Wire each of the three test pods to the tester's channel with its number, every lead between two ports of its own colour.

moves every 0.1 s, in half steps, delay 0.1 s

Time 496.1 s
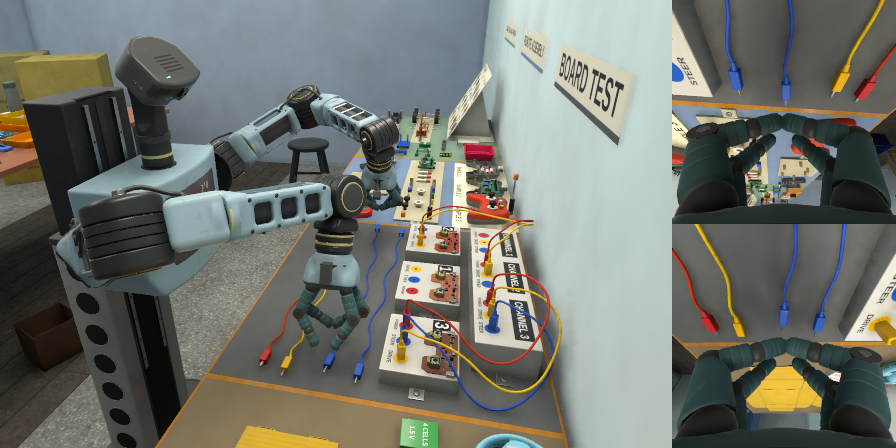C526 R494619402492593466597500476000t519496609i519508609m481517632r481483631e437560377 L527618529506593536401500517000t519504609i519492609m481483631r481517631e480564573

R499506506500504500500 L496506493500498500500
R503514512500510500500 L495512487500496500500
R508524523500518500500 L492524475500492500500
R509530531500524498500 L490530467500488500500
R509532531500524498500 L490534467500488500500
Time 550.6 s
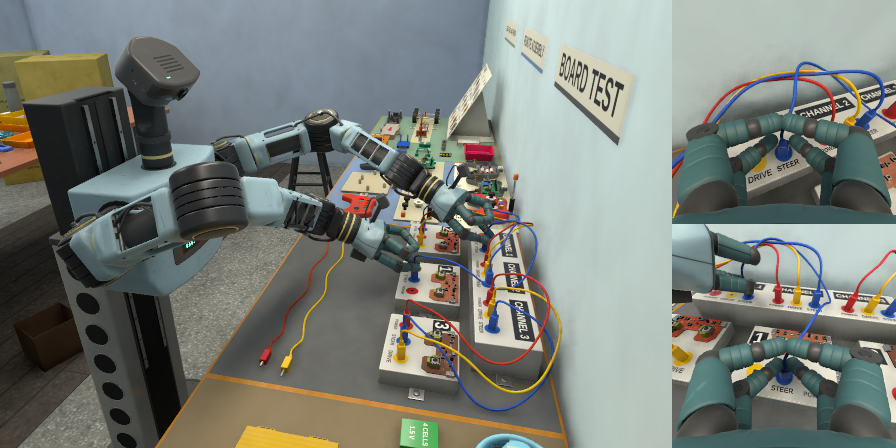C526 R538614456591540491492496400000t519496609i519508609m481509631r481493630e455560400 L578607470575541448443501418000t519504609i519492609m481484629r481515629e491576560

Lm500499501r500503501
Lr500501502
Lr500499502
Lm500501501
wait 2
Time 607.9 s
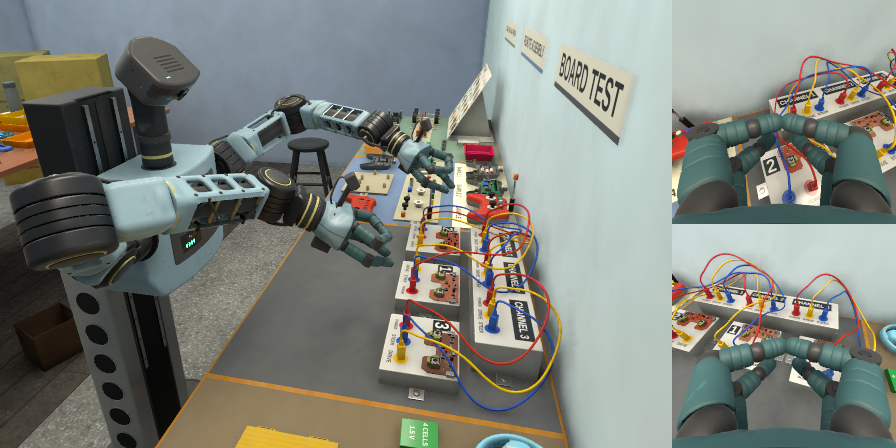C526 R520594428588547504504499400000t519496609i519508609m481517631r481483631e422554372 L563592509573544447441500419000t519504609i519492609m481483631r481517631e469572590

R451482392499484513500e406594436 L420486595512508514500
R452488394499484513500 L420488595510506514500
R456494404498486511500 L428490585509506512500
R463494416498490511500 L438492575509506512500
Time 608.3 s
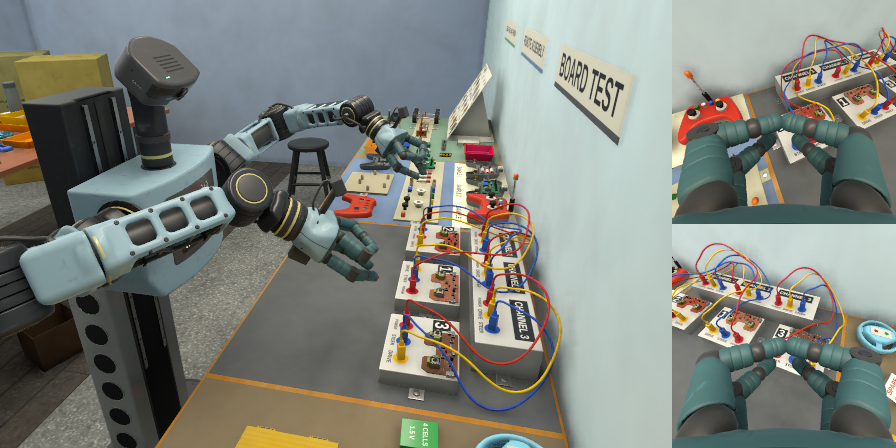C526 R511590408583554513515499401000t519496609i519508609m481517631r481483631e402573359 L548590527567553447438500422000t519504609i519492609m481483631r481517631e454583603

R472496437500492508500 L454494556
R481498457 L469498541506502507500
R490500476 L481498523
hold
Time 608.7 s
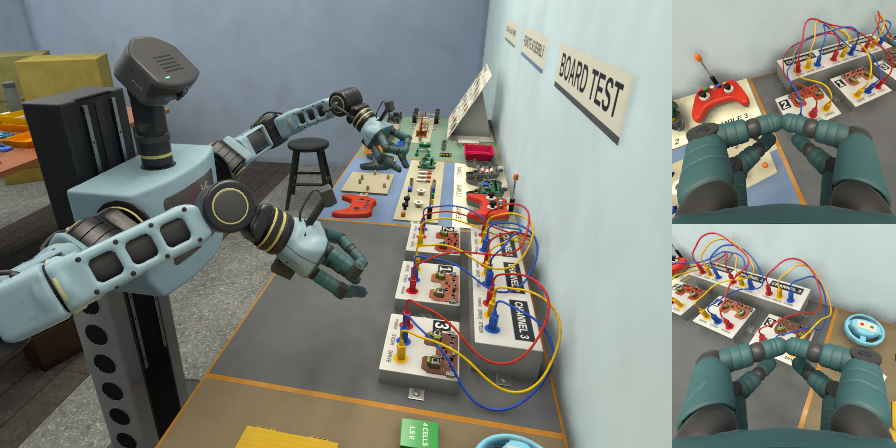C526 R507590400581556516519500402000t519496609i519508609m481517631r481483631e397579358 L541590534564557448437501423000t519504609i519492609m481483631r481517631e450588605

R497500497
hold
hold
hold
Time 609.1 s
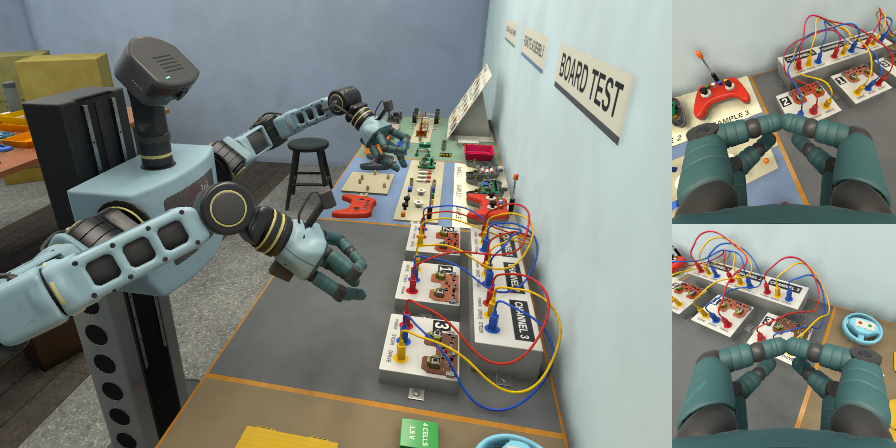C526 R507590399581557516519500402000t519496609i519508609m481517631r481483631e397580357 L541590535564557448437501423000t519504609i519492609m481483631r481517631e449589605

hold
hold
hold
hold
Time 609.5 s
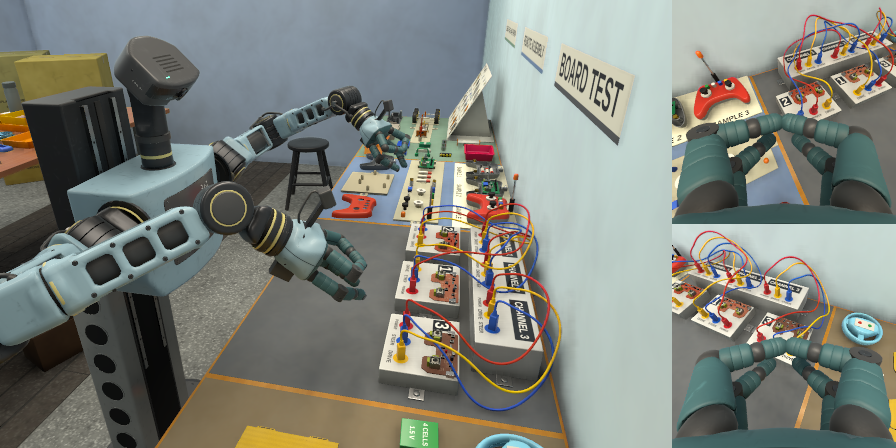C526 R507590399581557515519500402000t519496609i519508609m481517631r481483631e397580357 L541589535564557448437501423000t519504609i519492609m481483631r481517631e449589605

done
